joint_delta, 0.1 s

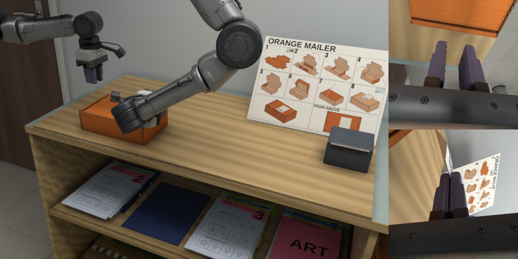R joints 9 45 -112 103 -79 -100 35, 155 -228 952, 98 2 -18, 18 0 98, 0. L joints 10 25 -71 119 17 -99 -15, 207 52 964, 0 0 -100, -100 -1 0, 20. Torso joints 606. Base. Camera -732 -729 1404, 81 36 -47, 42 -91 2

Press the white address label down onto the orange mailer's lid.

R465439543484492512447499 L517432491444492487504500 B500500500
